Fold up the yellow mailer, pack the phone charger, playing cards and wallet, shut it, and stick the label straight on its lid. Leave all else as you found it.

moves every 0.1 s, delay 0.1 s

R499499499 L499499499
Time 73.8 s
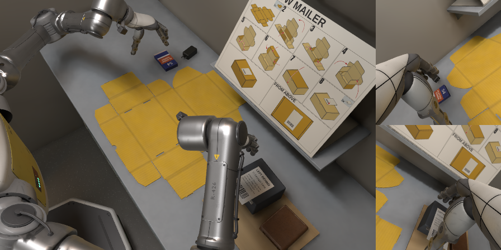C554 R522695368500600500588500548104t509490633i525612635m507613635r489613631e495669272 L460694479500600500413500452104t509510633i525388635m507387635r489387631e367687500

R499498499 L499498499
R499494500e501496502 L499494500e501496500
R499489500e501491502 L499489500e501491500
R499484500e501487502 L499484499e501486499
R499481499e501483501 L499481499e501482499
R499477499e500478501 L499477500e501478499
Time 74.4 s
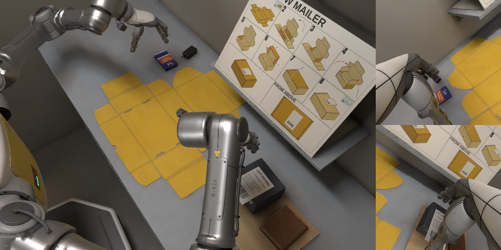C554 R522689368500600500588500548104t509490633i525612635m507613635r489613631e495663272 L460689479500600500413500452104t509510633i525388635m507387635r489387631e367681500

R499473499e501476502 L499473500e502476500
R499472500e501477503 L499472499e503476500
R499475500e501479502 L499475499e503479500
R499480500e501482502 L499480500e502482499
R499480499e501482502 L499480500e501482499
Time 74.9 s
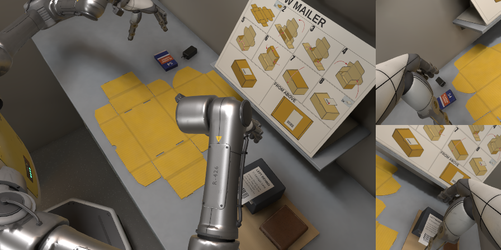C554 R522676368500600500588500548104t509490633i525612635m507613635r489613631e495651272 L460676479500600500412500452104t509510633i525388635m507387635r489387631e367668501

R499478499e501480501 L499478499e501480499
R498477499e501479501 L498477499e501479500
R498479500e501481502 L499479499e502480500
R499482500e501484502 L499482500e502483499
R500480500e501482502 L499480500e501482499
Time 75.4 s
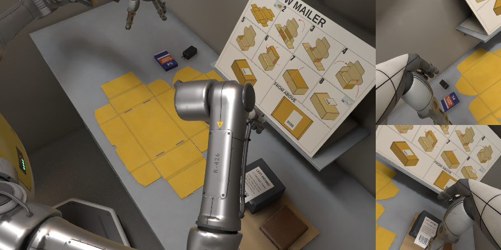C554 R522665368500600500588500548104t509490633i525612635m507613635r489613631e495640272 L460665479500600500413500452104t509510633i525388635m507387635r489387631e367657501

R499478499e501479501 L499478499e501479499
R498475499e501477502 L499475499e502477500
R498479499e501481502 L498478499e502480500
R499481500e501484502 L499481500e502484499
R500481500e501483502 L499481500e502483499
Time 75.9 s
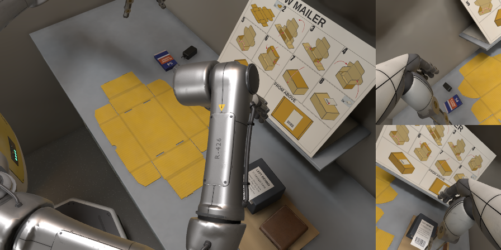C554 R522654368500600500588500548104t509490633i525612635m507613635r489613631e495629272 L460654479500600500413500452104t509510633i525388635m507387635r489387631e367646501

R500479499e501481502 L499480500e501480499
R499478499e500480501 L499478499e501479500
R498477499e501480502 L499477499e502480499
R498478499e501480502 L499478499e502480499
R499477500e501479502 L499477499e501479500
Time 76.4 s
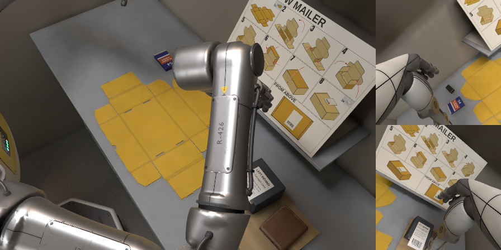C554 R522643368500600500588500548104t509490633i525612635m507613635r489613631e495618272 L460643479500600500412500452104t509510633i525388635m507387635r489387631e367635501

R499479500e501480502 L499479500e501480500
R499481500e501482502 L498481500e501483499
R499486499e500484501 L498486499e500485499
R499490499e500490501 L499490499e501490499
Le500496500
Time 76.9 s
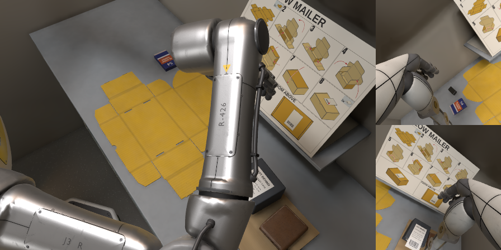C554 R522634368500600500588500548104t509490633i525612635m507613635r489613631e495608272 L460634479500600500413500452104t509510633i525388635m507387635r489387631e367626500

hold
hold
hold
hold
hold
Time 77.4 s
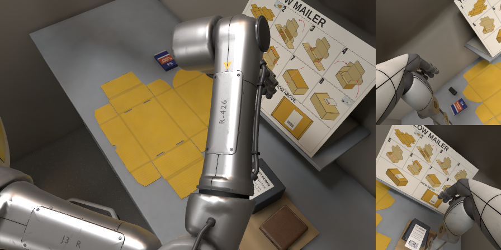C554 R522634368500600500588500548104t509490633i525612635m507613635r489613631e495608272 L460633479500600500412500452104t509510633i525388635m507387635r489387631e366626501

B492502507
B477504519
B464506530
B461507533
B467506528
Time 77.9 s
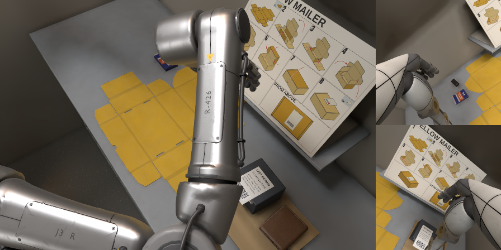C554 R507633375500600500584500555104t509490633i525612635m507613635r489613631e488608278 L437633482500600500416500445104t509510633i525388635m507387635r489387631e342625497

R501500501 B481503516
hold
hold
hold
hold
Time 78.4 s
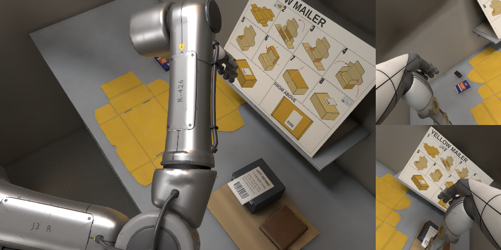C554 R504635379499600500582501557104t509490633i525612635m507613635r489613631e485609281 L431634483499600499418499443104t509510633i525388635m507387635r489387631e335626494

hold
hold
hold
hold
hold
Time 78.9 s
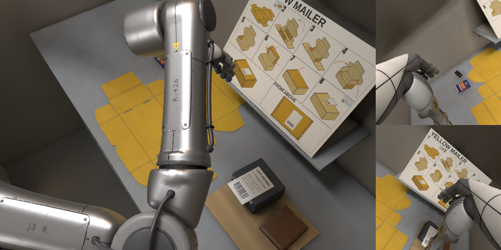C554 R502633378500600500582500557104t509490633i525612635m507613635r489613631e485608280 L429633483500600500418500443104t509510633i525388635m507387635r489387631e334626494

hold
L498501498
L503511499e502504499
L513529499498500500500e504507498
L522549499497499501500e506511497
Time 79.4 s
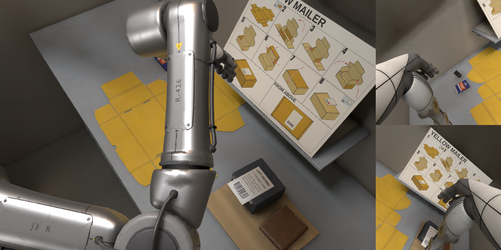C554 R502633378500600500582500557104t509490633i525612635m507613635r489613631e485608280 L432639482500600499418499443104t509510633i525388635m507387635r489387631e334627494

L525567498e506515496
L522581496499501501500e503516496
L515589493499503501500e502518495
L506591490499504501500e501518495
L498586488499504501500e501517495
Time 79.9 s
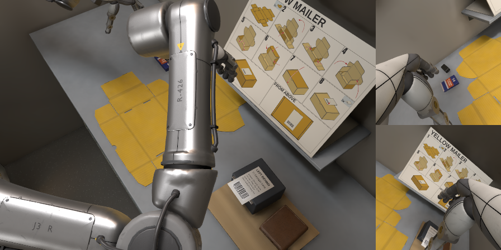C554 R502633378500600500582500557104t509490633i525612635m507613635r489613631e485608280 L442682480495600496416494445104t509510633i525388635m507387635r489387631e336635492

L493575488500505502500e501516495
L491557490500505501500e500512496
L492535492499503500500e500509497
L495515496e500504499
L497503499500500500500
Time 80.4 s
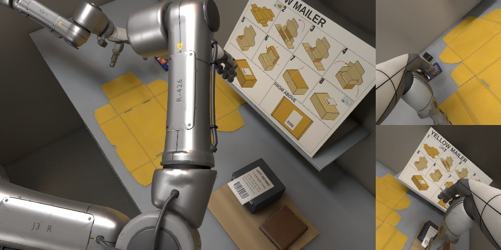C554 R502633378500600500582500557104t509490633i525612635m507613635r489613631e485608280 L439708475492600495413491451104t509510633i525388635m507387635r489387631e336640491

hold
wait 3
L499499499
L498499499
hold
hold
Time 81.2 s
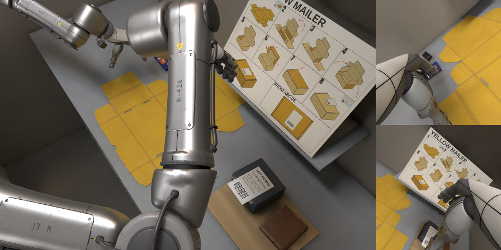C554 R502633378500600500582500557104t509490633i525612635m507613635r489613631e485608280 L439708476492600496413491451104t509510633i525388635m507387635r489387631e335640491

L499499499
hold
Li500499500
Lt499506498i500492496m500496498r500499499
Lt498516492i500481489m500486492r500491495
Lt497524486i500474481m500478485r500485490
Lt498523485i500479483m500479484r500477484
Lt499514488i500489489m500483485r500479483
Lt499510491i500494493m500492492
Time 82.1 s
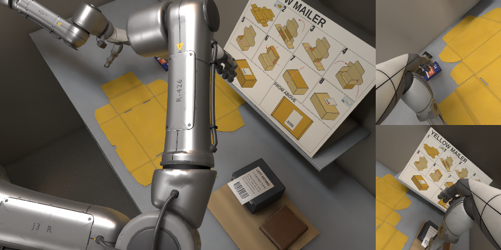C554 R502633378500600500582500557104t509490633i525612635m507613635r489613631e485608280 L439708475492600496413491451104t506533621i525361617m507364619r489367618e335640491

Lt500504496m500495495r500493493
hold
Lm500499499
R496500499500500501500
R492503498501501505500
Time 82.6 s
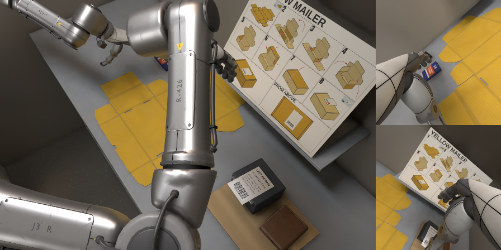C554 R502633378500600500582500557104t509490633i525612635m507613635r489613631e485608280 L439708475492600496413491451104t506539615i525358612m507357612r488356608e335640491

R487505496502502509500
R481507494502502512500
R475507493503503516500e498505494
R470507492503504520500e498507492
R465506490503505524500e497510492
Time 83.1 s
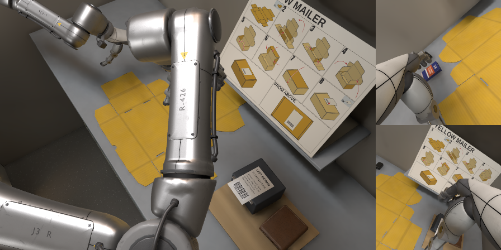C554 R492637376478598504583516554104t509490633i525612635m507613635r489613631e484611277 L439708475492600496413491451104t506539615i525358612m507357612r488356608e335640491

R462502488503507528500e496511490
R459498493505509531500e496513491
R459499515512512534500e497522496
R463496539519518538500e498528503
R468490551521524544500e498530507
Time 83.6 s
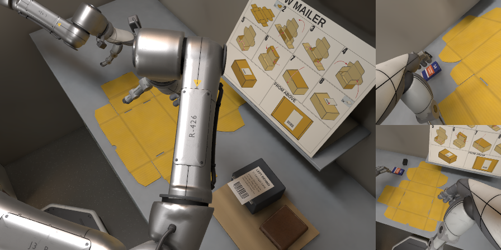C554 R469637379433570524572552546104t509490633i525612635m506613635r489613631e482620273 L438708475492600496413491451104t506539615i525358612m507357612r488356608e335639491

R476483550520528550500e496536506
R487476545518530556500e493539503
R501475539516532562500e490541502
R518477533513533567500e489539502
R531479527510532570500e489536504
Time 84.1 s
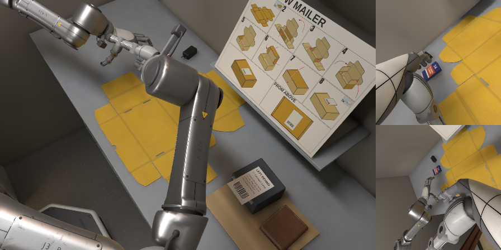C554 R463623405435480574520589541104t509490633i525612635m506613635r489613631e479638275 L439708475492600496413491451104t506539615i525358612m507357612r488356608e335639491

R541480522509530573500e490532507
R547488517508527576500e492527509
R551504511507525577500
R551524506506523577500
R548542501505523577500
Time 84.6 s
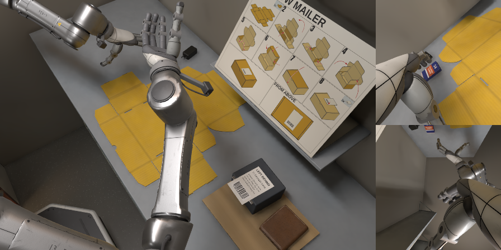C554 R491617415540450577438548562104t509490633i525612635m506613635r489613631e475651279 L438708476492600496413491451104t506539615i525358612m507357612r488356608e335640491

R540557497505523574500
R529568493504524571500e491520509
R517576490503525568500e492516509
R508576487502526563500e493514509
R505570484501528559500e497509510
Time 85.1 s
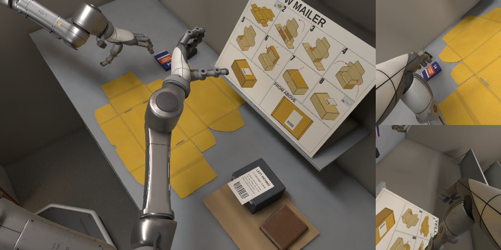C554 R510655412580538547466465587104t509490633i525612635m506613635r489613631e470661282 L439708476492600496413491451104t506539615i525358612m507357612r488356608e335639491

R504560481500529554500e501502509
R498553480498528548500e503499509
R492547479496527542500e503498508
R487540480495525536500e503498508
R485533482495522530500e503498508
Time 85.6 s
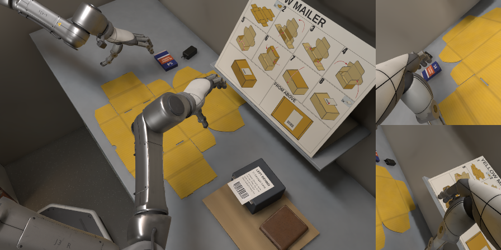C554 R508687400532594515545471584104t509490633i525612635m506613635r489613631e470662285 L439708476492600496413491451104t506539615i525358612m507357612r488356608e335639491

R487531480493520525500e502499505
R492535473491517520500e499501500
R496535470490514515500e498502497
R498526476492510510500e499502498
R498513487495505505500e500501500
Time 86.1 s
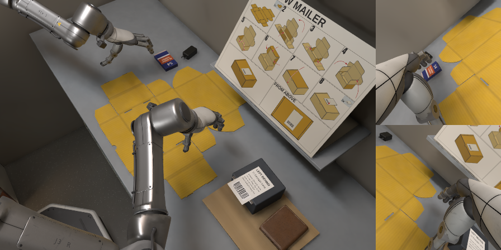C554 R502706387496600497575505566104t509490633i525612635m506613635r489613631e469663284 L438708476492600496413491451104t506539615i525358612m507357612r488356608e335640491

R499504495498502501500e500500502
hold
hold
hold
hold
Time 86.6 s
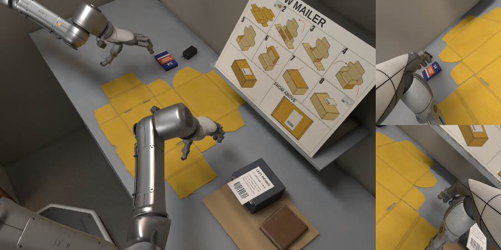C554 R501708385493600494577509563104t509490633i525612635m506613635r489613631e469663284 L438708476492600496413491451104t506539615i525358612m507357612r488356608e335639491

hold
R498498499
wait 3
Rt500498500i500503499m500501500
Rt499490496i500513494m500508496r500504498
Rt498480490i500520488m500517489r500508495
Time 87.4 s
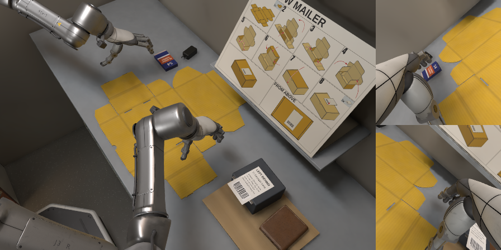C554 R501708385493600494577509563104t508487632i525616633m506615635r489614631e469663284 L438708476492600496413491451104t506539615i525358612m507357612r488356608e335639491

Rt498476485i500523482m500523482r500523485
Rt498481487i500519482m500521482r500524482
Rt499490492i500511488r500516486
Rt500496496i500505494m500507494
Rr500505495
